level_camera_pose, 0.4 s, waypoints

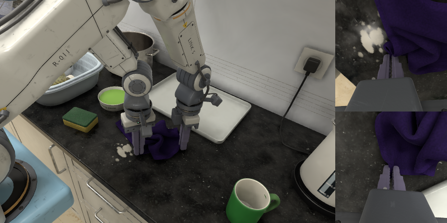R 81 534 493, 0 100 0, -25 0 97, 5. L -49 534 463, 0 100 0, 91 0 41, 3. Camera 561, 4 64 77, 100 -7 0
R520633373500600500475500597005 L488634366500600500591500541003

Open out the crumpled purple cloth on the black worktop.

R522617373500600500502500600000 L488617371500600500599500511004
